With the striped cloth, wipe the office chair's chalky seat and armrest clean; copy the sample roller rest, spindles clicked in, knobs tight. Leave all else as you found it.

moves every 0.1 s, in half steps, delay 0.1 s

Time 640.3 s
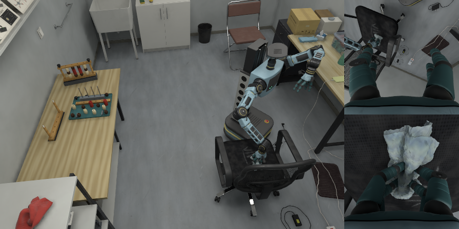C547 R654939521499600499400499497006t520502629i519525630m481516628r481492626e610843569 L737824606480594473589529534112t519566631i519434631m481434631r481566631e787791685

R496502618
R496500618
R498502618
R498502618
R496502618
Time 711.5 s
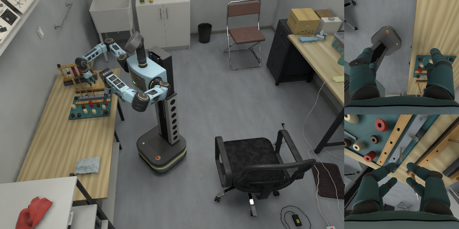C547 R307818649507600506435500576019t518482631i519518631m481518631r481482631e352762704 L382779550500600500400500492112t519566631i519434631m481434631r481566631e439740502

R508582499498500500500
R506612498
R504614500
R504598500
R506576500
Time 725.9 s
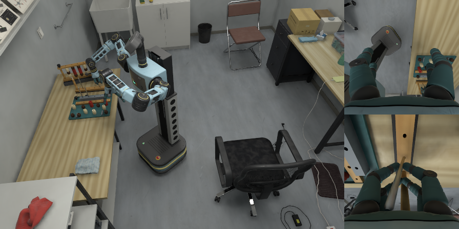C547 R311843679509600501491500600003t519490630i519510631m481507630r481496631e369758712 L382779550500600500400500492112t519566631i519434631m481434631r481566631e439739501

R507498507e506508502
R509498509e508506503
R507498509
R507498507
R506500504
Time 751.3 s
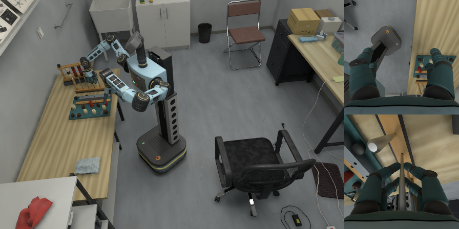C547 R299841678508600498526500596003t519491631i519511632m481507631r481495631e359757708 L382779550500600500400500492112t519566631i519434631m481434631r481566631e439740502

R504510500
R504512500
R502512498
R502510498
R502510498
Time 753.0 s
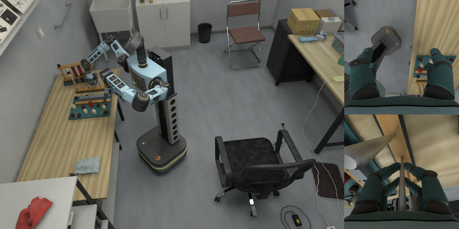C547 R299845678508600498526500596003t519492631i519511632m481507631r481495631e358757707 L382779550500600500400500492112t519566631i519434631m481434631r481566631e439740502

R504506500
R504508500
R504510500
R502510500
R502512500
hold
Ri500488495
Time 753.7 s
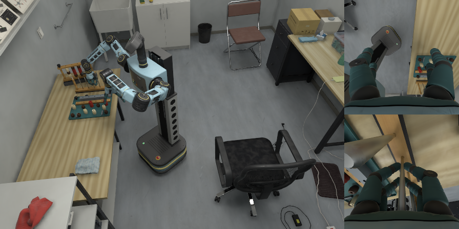C547 R299846678507600498527500596003t519492631i519511632m481507631r481495631e358758707 L382779550500600500400500492112t519566631i519434631m481434631r481566631e439740502

hold
hold
R500500500500500500500
hold
hold
hold
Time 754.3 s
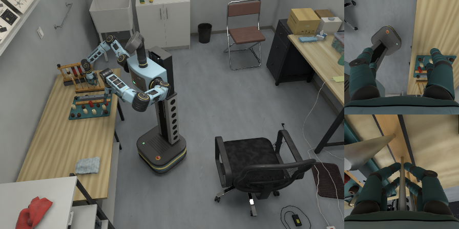C547 R298846678507600498527500596003t519492631i519511632m481507631r481495631e358757707 L382779550500600500400500492112t519566631i519434631m481434631r481566631e439740502

hold
R502498500500500500500
hold
Rr500508496
Rm500493496r500507496
Rt500506497
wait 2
Rm500495496r500505496
Rt500505498i500491496m500496497r500504497
Rt500502500i500497499m500500499r500500499
Rt500499500i500501500m500503501r500497501
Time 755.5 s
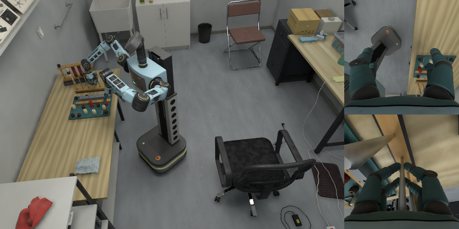C547 R298845678507600498527500596005t518491632i519512632m481508629r481493630e358757707 L382779550500600500400500492112t519566631i519434631m481434631r481566631e439740502

Rt500497500i500503500m500505501r500495501
Rt500495500i500505500m500507501r500493501
Rt500490500i500510499m500511501r500488501
Ri500506500
hold
hold
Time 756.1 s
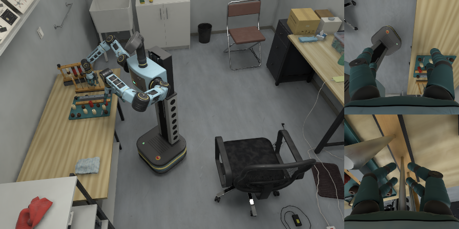C547 R298845678506600498527500596024t518480631i519520632m481520631r481480631e358757707 L382779550500600500400500492112t519566631i519434631m481434631r481566631e439740502

Ri500500499
R502498500
R504488500500500498500
R504474498m500499500
R504442498
R502410498
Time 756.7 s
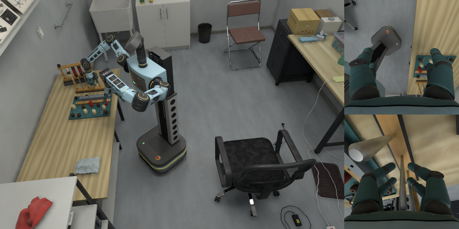C547 R299841678507600498527500596024t518480631i519520631m481520631r481480631e359756708 L382779550500600500400500492112t519566631i519434631m481434631r481566631e439740502

R502386498
R501378488
R497396460
R494422425500500500500e473514490
R492460397e453526482
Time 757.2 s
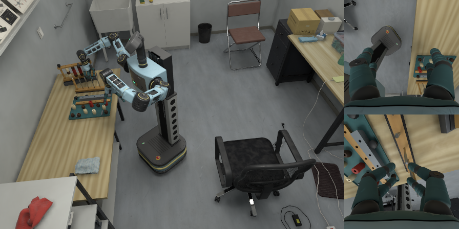C547 R298819672507600498527500596024t518480631i519520631m481519631r481480631e362754708 L382779550500600500400500492112t519566631i519434631m481434631r481566631e439740502

R492490381500500502500e438534473
R492516373
R494530373500500504500
R494540377
R494542379500500504500
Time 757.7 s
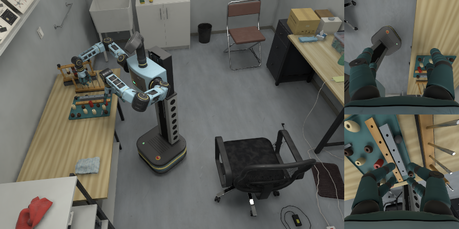C547 R295821645505600499527500596024t518480631i519520631m481519631r481480631e347762700 L382779550500600500400500492112t519566631i519434631m481434631r481566631e439740502

R494544379500498504500
R494546379500498504500
R494546379500500506500
R494546379
R494544379500500506500
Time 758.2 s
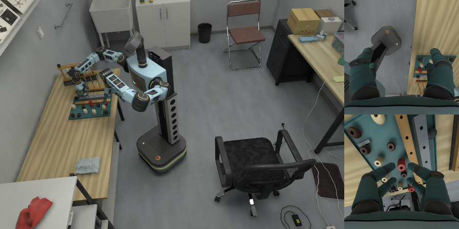C547 R293833616503600500527500596024t518480631i519520631m481519631r481480631e333775684 L382779550500600500400500492112t519566631i519434631m481434631r481566631e439740502

R495546385
R499550416
R500552452500500504500
R502538480
hold
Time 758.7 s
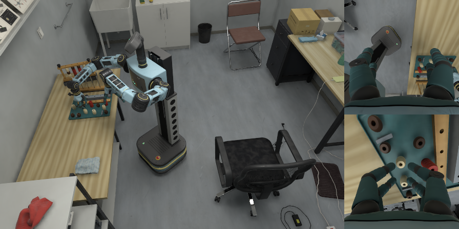C547 R292842602502600500526500596024t518480631i519520631m481519631r481480631e327783670 L382779550500600500400500492112t519566631i519434631m481434631r481566631e439739502

hold
hold
hold
R502520502
R500540502502500502500
R500554502
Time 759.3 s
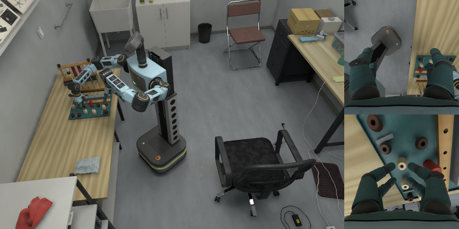C547 R292845602501600500526500596024t518480631i519520631m481519631r481480631e328785670 L382779550500600500400500492112t519566631i519434631m481434631r481566631e439740502

R502556500
R502544500
R504528500
hold
R502504500
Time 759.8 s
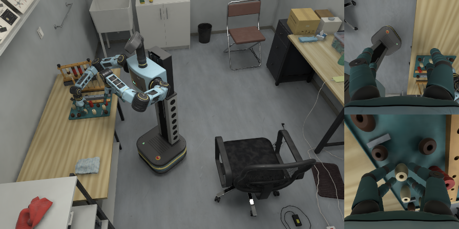C547 R292855602500600500526499596024t518480631i519520631m481519631r481480631e328787669 L382779550500600500400500492112t519566631i519434631m481434631r481566631e439740502

R502500500
hold
hold
Rt500506499i500496500m500496500r500505500
hold
Rt500505500m500496500
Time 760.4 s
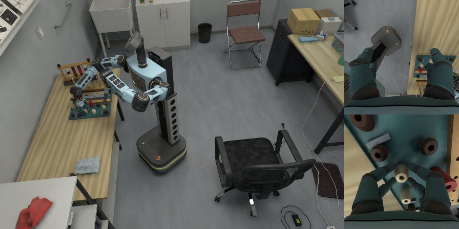C547 R292855602500600500526500596017t518484631i519518631m481517631r481483631e328787669 L382779550500600500400500492112t519566631i519434631m481434631r481566631e439740502

Rt500504500i500496500m500496500r500505500
Rt500504500i500496500m500496500r500505500
Rt500505500m500496500r500505500
Rt500499500i500496500m500501500r500505500
Ri500496500m500501500r500501500
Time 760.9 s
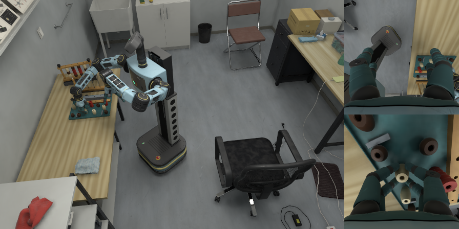C547 R292855602500600500526500596008t519489631i519513631m481513631r481489631e328787669 L382779550500600500400500492112t519566631i519434631m481434631r481566631e439740502

Rt500503499i500497499m500495499r500504499
Rt500508498i500492497m500490497r500509496
R502496500t500510497i500489495m500486495r500513494
R502480500i500488495
R504458502
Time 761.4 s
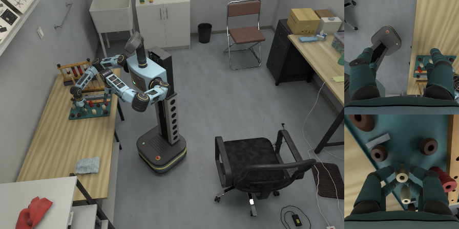C547 R292855602500600500526500596004t519491630i519511631m481510630r481492630e328787669 L382779550500600500400500492112t519566631i519434631m481434631r481566631e439740502

R505426510i500489495m500491496
R508402525r500509496
R513406557
R521424588
R525442610
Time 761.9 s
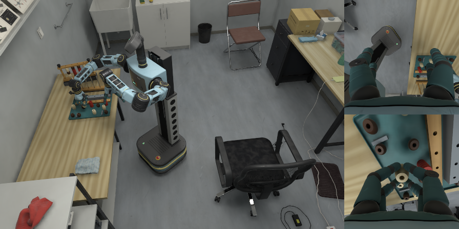C547 R293837611499600500527500596004t519491630i519511630m481509630r481492630e330779679 L382779550500600500400500492112t519566631i519434631m481434631r481566631e439740502

R526450619
R528452621
R528452621
R528450621
R526450621e585434567
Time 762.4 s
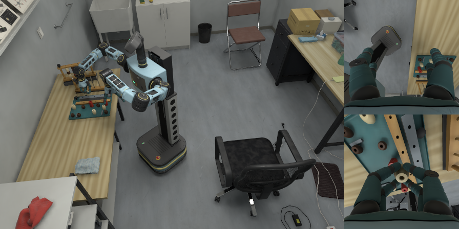C547 R299826640499600500526500596003t519491630i519511630m481509630r481492630e344764699 L382779550500600500400500492112t519566631i519434631m481434631r481566631e439740502

R526452623e591440560
R526452623e592450550
R528452623500500498500e593458542
R528452621
R528452621
